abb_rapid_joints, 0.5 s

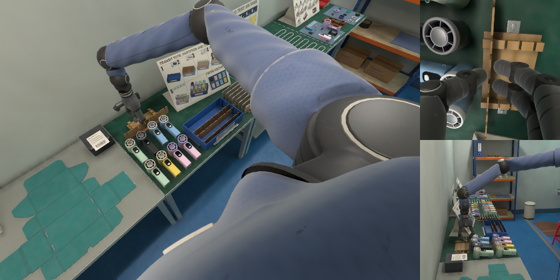R joints 80 26 -107 70 -69 0 130, 878 -201 894, -3 -1 -100, 100 9 -3, 8, tips 0 -16 177, 15 14 178, -15 15 178. Torso joints 918. Base. Camera 115 -51 1721, 42 -36 -83, -64 -77 0
MoveAbsJ [80.2,25.9,-106.9,69.7,-68.8,-0.5,129.7], vmax, fine, tool0;
g_MoveTo 7.7;
Set_thumb [0.0,-15.8,176.8];
Set_index [15.2,14.3,178.5];
Set_middle [-15.2,14.5,178.2];
Set_torso [917.6];
Set_base [0.0,0.0,0.0];

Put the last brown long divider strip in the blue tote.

MoveAbsJ [79.5,24.2,-107.2,66.0,-69.5,1.5,128.0], vmax, fine, tool0;
g_MoveTo 7.4;
Set_thumb [0.0,-15.8,176.9];
Set_index [15.2,14.2,178.5];
Set_middle [-15.2,14.4,178.3];
Set_base [0.1,0.1,0.1];
